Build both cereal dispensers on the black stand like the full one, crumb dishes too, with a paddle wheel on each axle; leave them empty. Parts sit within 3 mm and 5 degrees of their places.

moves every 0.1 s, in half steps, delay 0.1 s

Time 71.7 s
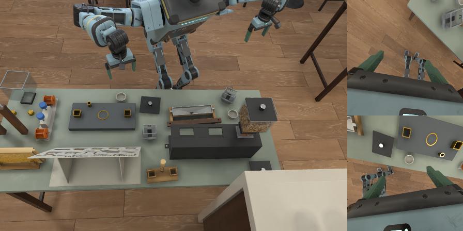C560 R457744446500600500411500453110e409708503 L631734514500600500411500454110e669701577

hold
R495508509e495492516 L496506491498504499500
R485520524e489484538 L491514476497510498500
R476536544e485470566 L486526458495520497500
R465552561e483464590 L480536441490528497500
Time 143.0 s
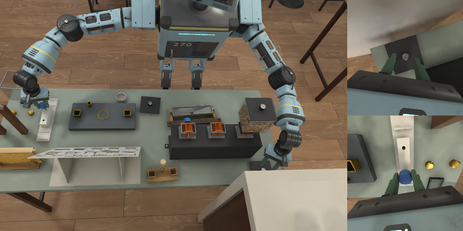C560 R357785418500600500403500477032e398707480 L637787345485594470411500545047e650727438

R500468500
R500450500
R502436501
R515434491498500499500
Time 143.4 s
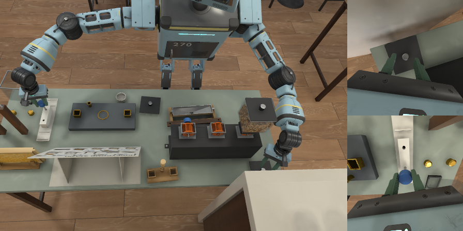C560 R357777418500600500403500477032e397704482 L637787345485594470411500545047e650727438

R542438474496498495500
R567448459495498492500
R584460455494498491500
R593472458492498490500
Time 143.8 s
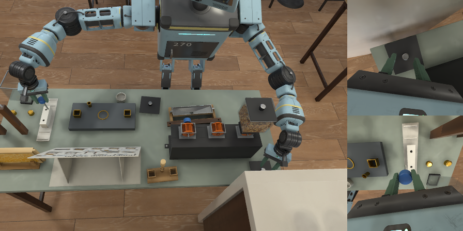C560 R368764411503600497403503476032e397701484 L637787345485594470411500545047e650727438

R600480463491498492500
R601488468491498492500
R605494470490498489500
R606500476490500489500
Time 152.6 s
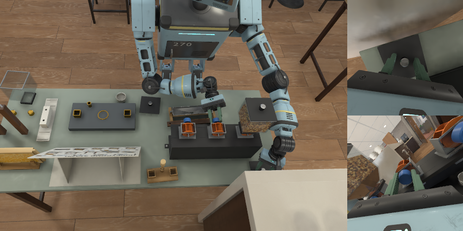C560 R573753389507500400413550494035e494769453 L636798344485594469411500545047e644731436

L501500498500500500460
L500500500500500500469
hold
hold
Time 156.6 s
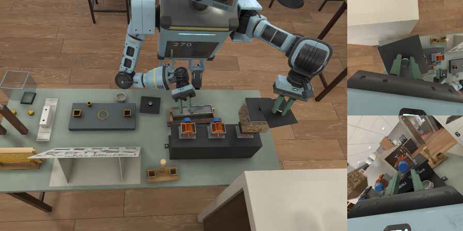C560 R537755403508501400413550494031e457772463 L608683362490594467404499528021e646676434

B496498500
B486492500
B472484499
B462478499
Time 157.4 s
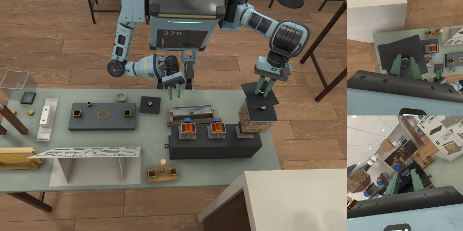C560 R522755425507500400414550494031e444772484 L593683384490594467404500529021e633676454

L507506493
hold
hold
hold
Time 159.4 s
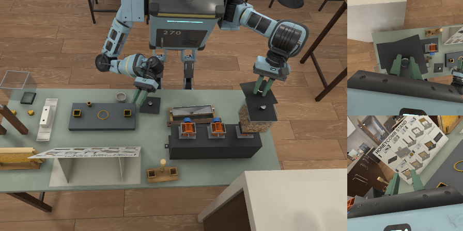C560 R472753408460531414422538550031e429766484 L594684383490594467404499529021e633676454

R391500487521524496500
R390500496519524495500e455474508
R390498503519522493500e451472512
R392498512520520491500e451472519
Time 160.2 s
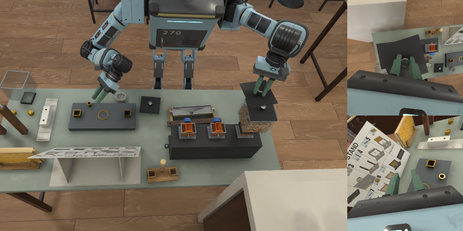C560 R423753412443559443446525580031e408754494 L594684383490594467404499529021e633676454

R397492535516516489500e450458544
R400494537514514488500e459468548
R401496540514514488500e468476548
R402494541513514489500e477480545
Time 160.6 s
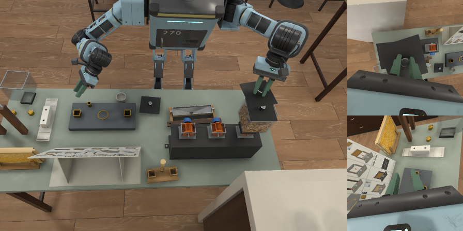C560 R401752421444571457458520588031e398747505 L594683383490594467404499529021e633676454

R403494544513514489500e485486540
R403494544512516488500e491490534
R401494543512516488500e492492528
R400496545512516488500e493492524
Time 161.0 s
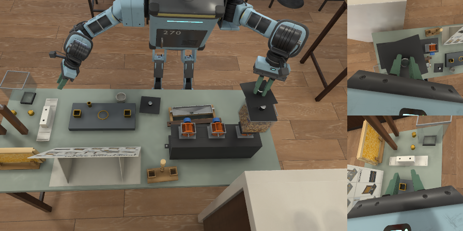C560 R379751431447579470470515594031e396744513 L594683383490594467404499529021e633676454

R403498544512516488500e492490516
R404498542510516487500e491486511
R401500543510516487500
R402504541510516487500
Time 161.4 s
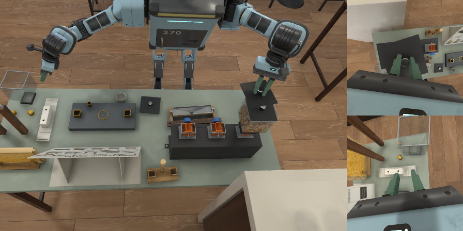C560 R357751441453586483482509598031e394741516 L594683383490594467404499529021e633676454

R403504539508518486500
R405506540508518486500
R406506539508516486500
R414508534508516486500
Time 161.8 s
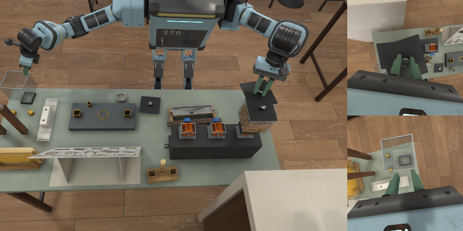C560 R336752450462592495496504600031e391734514 L594683383490594467404499529021e633676454

R428508529507514488500
R445508521505510491500
R461506514501506494500
R479502508
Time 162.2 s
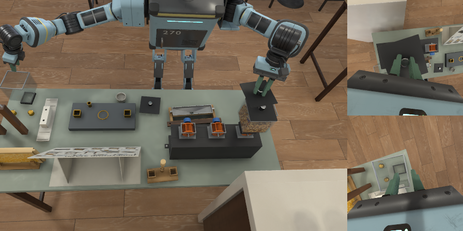C560 R323754455469595501504500600031e388727510 L594683383490594467404499529021e633676454

R493500503
R500500500502500501500
hold
hold
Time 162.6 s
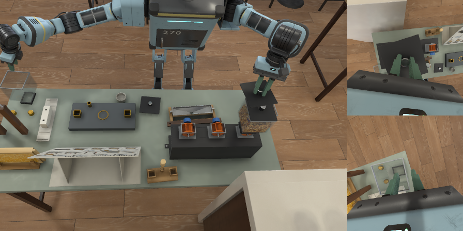C560 R322754456469595501504500600031e387726510 L594683383490594467404499529021e633676454

hold
hold
hold
R501500498
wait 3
R497516501
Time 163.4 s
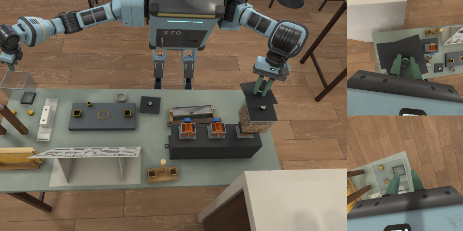C560 R322754456469595501504500600031e387726510 L594683383490594467404499529021e633676454

R497534501
R497546501
R497546501
R497544501
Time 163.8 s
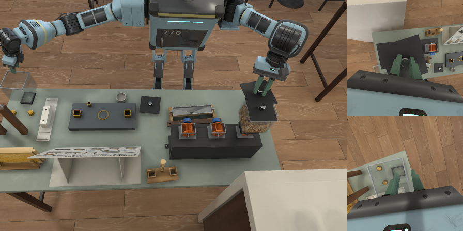C560 R322762456469595501504500600031e389730510 L594683383490594467404499529021e633676454

R499540502
R500536500e503510507
R500530500
R500516500
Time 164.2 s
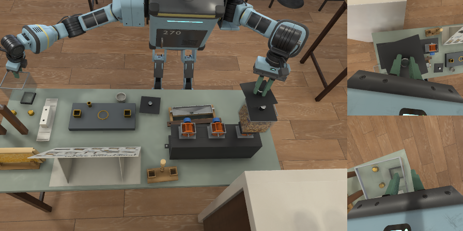C560 R322770456469595502504500600031e390732511 L594684383490594467404499529021e633676454

hold
hold
hold
R500500500500500500469
hold
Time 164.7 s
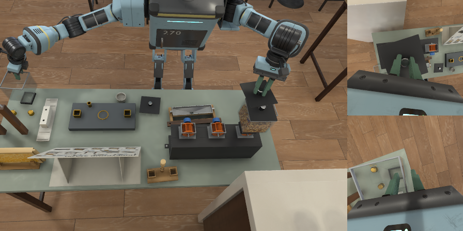C560 R322772456469595501504500600031e390733511 L594683383490594467404499529021e633676454

hold
hold
hold
hold
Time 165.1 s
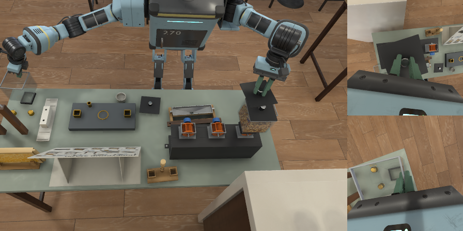C560 R322772456469595501504500600003e390733511 L594683383490594467404499529021e633676454

R501488498
R504466498500498500500
R513442489498488503500
R534428479499474506500
R552430468498466508500
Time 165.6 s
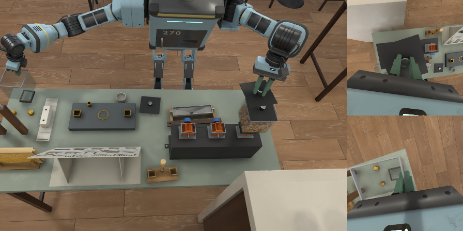C560 R324763454468595499497500600003e389731512 L594683383490594467404499529021e633676454

R564440460498464508500
R575456454499464506500
R583464448499464506500
R592474446497466505500
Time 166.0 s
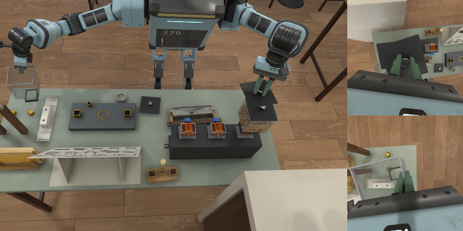C560 R339751445464592489470500595003e389732513 L594683383490594467404499529021e633676454

R597480444497470505500
R597484444497472505500e498492492
R597486444496472502500e488468497
R598488447497474501500e486462489
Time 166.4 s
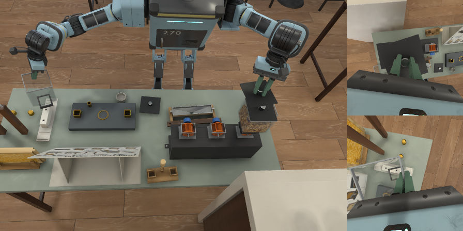C560 R360746432463591479449499586003e388730512 L594683383490594467404499529021e633676454

R599488448498476499500
R599484448498478499500
R596482451498480499500e496466460
R593482456498480499500e501472456
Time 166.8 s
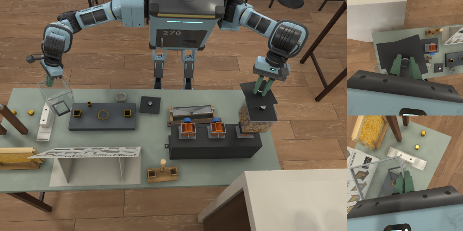C560 R381744421467590472435499576003e386721505 L594683383490594467404499529021e633676454

R585480460498482499500
R578482464498484499500
R581480463499484497500
R595474460499482497500e529516426
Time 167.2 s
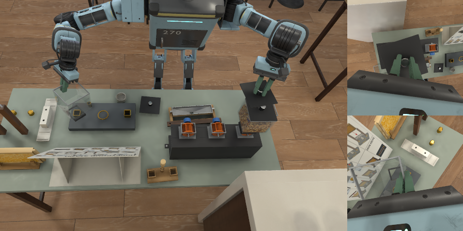C560 R400740412471590468425499566003e389721493 L594683383490594467404499529021e633676454

R600468458499480497500e530496424
R601466461501480498500e530484427
R600462463499482497500e532474428
R597462463500482496500e533468431
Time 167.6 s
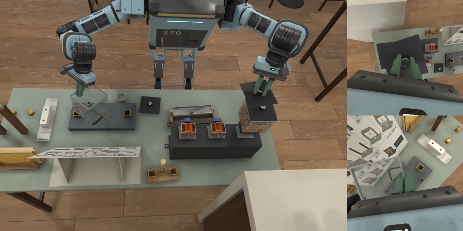C560 R422733403477591465416499554003e396718476 L594683383490594467404499529021e633676454

R598460466502480497500e536462433
R599458469501482498500e541456436
R600458470499482497500e544448440
R600458470502482497500e542444446
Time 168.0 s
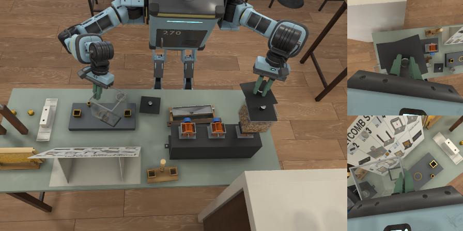C560 R444724395483591464409499542003e405708461 L594683383490594467404500529021e633676454

R599458472502482497500e547440449
R601458473501482498500e551434454
R602460475501482498500e556432459
R603462476502482497500e560434464
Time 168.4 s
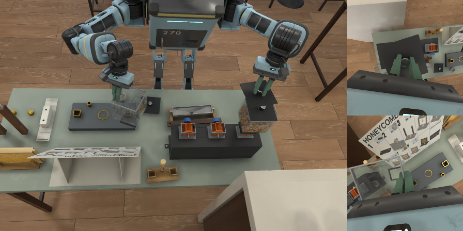C560 R466716388488592464404499529003e417694450 L594683383490594467404499529021e633676454

R603464476502482497500e569446464
R605468477501482498500e575462466
R607476478501480498500
R609482480504480498500
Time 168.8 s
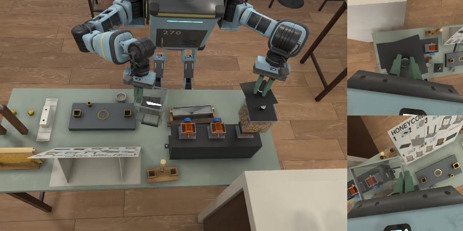C560 R489708383494593464401500515003e434685442 L594683383490594467404499529021e633676454

R606488480504482498500
R607496481503482499500
R598504482503484499500
R587510485503486499500
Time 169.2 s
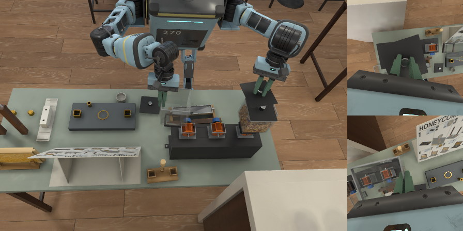C560 R512707378499594467400500501003e455683436 L594683383490594467404499529021e633676454

R563512489503488499500
R542512493501492498500
R522506495501496498500e518494501
R511502497
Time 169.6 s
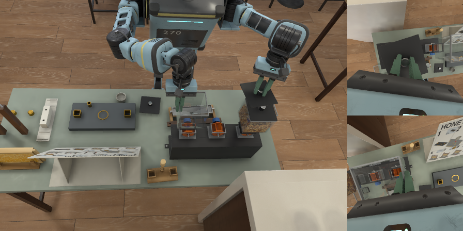C560 R525710375502595469400500494003e464683435 L594683382490594467404499529021e633676454

hold
hold
hold
R497506501
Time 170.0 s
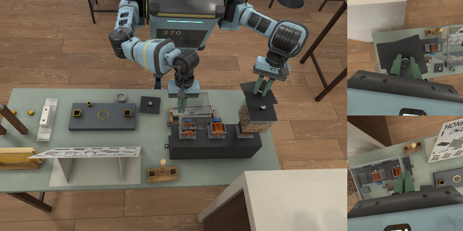C560 R526710375502595469400500493003e465682435 L594683383490594467404499529021e633676454

R497514501
R498518499
R500518500501502498500
R500516500
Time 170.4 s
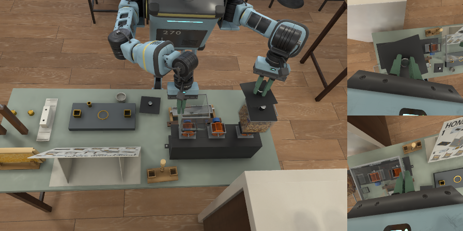C560 R525713375502595469400500493003e464685435 L594683383490594467404499529021e633676454

R500514500
R499512502
R499512502
R500512500
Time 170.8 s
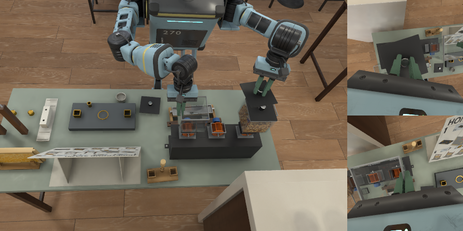C560 R525717375502595469400500494003e463686435 L594683383490594467404499529021e633676454

R500512500
R500514500
R500514500
hold
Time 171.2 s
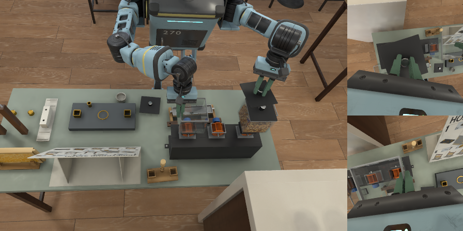C560 R525720375502595469400500494003e462688434 L594683383490594467404499529021e633676454

hold
R502502501
hold
R500504500500500500514
hold
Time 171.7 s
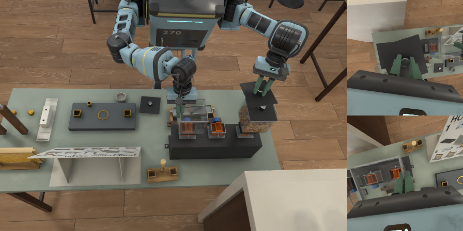C560 R525720375502595469400500494003e462688434 L594683383490594467404499529021e633676454

R500502500
hold
R500496500
R500480500
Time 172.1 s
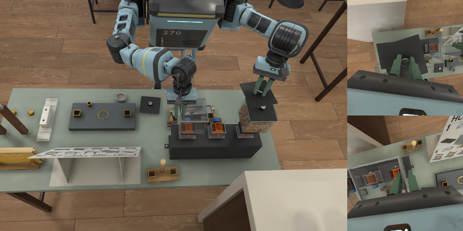C560 R525721375502595469400500494017e462689434 L594683383490594467404499529021e633676454

R500460500
R500446500497498501500
R493444500496496500500
R470466503485488498500
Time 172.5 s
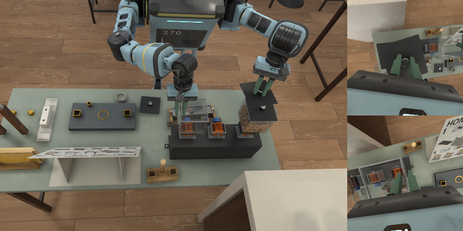C560 R525711375502595468400500493017e463683435 L594683383490594467404499529021e633676454

R445498506476482497500e400514507
R432536512474480496500e380534513
R432562519477482495533
R443578524482484496500
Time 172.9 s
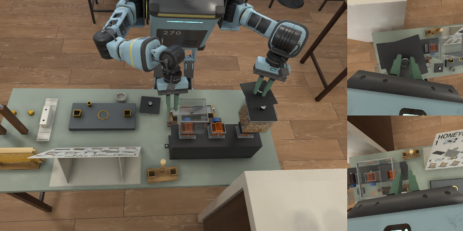C560 R513714377509588453402500480017e439690439 L594683383490594467404499529021e633676454

R454586526485484498540
R460590527486484496540
R463592526486486496527
R464592528487486494500e433550544
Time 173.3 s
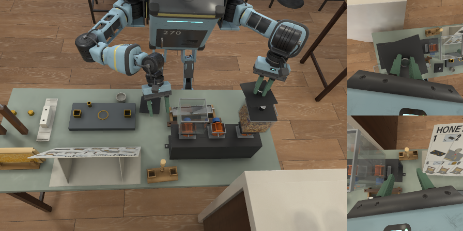C560 R503733383518581444405500468074e422704447 L594683383490594467404499529021e633676454

R466592529487486494500e438546549
R466594529487488494500e443548552
R467590527487488494500
R468582525489488495500
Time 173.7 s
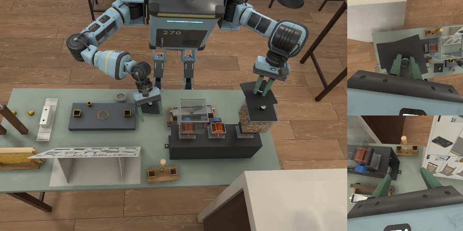C560 R496754390528574439409500459079e409715458 L594683383490594467404499529021e633676454

R472568523490490497500
R480552518493492496500
R486538512495494497500
R492520505
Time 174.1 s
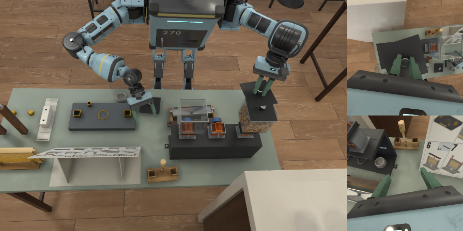C560 R490768395535569436412500452079e403720467 L594683383490594467404499529021e633676454

hold
hold
R500500500
B500500499
B497502491
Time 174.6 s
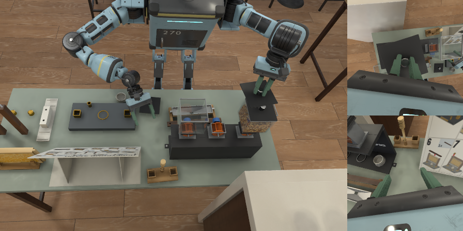C560 R490769395535568436412500452079e403721467 L594683383490594467404499529021e633676454

B492505475
B486509458
B481512446
B478514438
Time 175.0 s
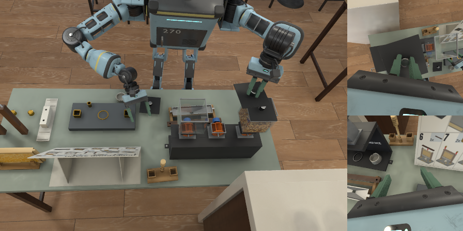C560 R480769403529569433408500460079e399721488 L582684381487594469407499537021e626676448

B478515435
B479514438
B482512447
B487509460
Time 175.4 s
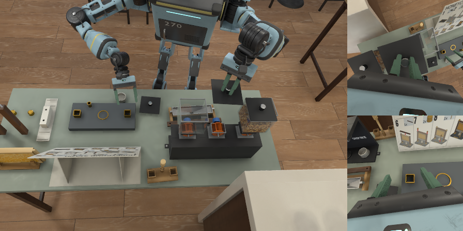C560 R462769425516568429402500478079e399721522 L558683384481594471416500555021e614676441

B492505474
hold
hold
hold
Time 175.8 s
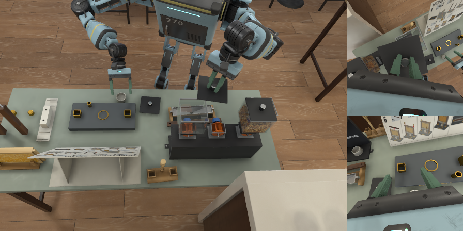C560 R457769433511568428401500485079e400721530 L550683385479594473420500560021e611676439

hold
hold
hold
hold
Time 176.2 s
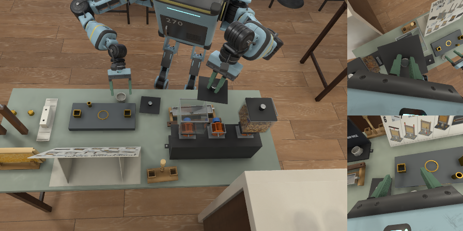C560 R457769432511568428401500484079e400721530 L551683385479594473420499560021e611676439

R495510509 L490508494500498500500
R489522522 L480520488500494500500
R482538538 L467534482498490499500
R476548546 L456542476498486499500
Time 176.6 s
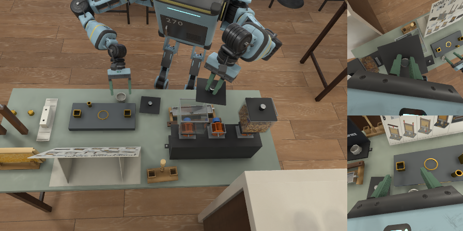C560 R455772436511568428401500485079e398722534 L547686383480594472418499557021e608678438

R475554548 L453550474501484498500
R478552543 L460548478500486500500
R486542531 L473536483498490499500
R493528519 L486524492498492499500
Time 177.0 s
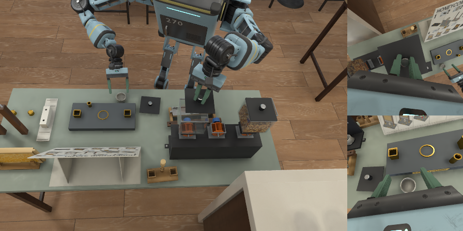C560 R450784446511568428401500485079e397724544 L538697378484594470412500548021e600682437

R497514510 L493512496
L497506498
hold
R500502500
